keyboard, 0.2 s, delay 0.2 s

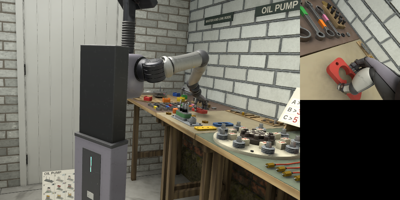R 343 316 1674, -3 100 5, 86 0 51, 46, tips 14 10 105, 17 69 106, 3 69 105, -10 69 102. Base. Camera 1203, 1 16 99, 100 -6 0

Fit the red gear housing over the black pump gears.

> a24 r22 s31 e2 x15
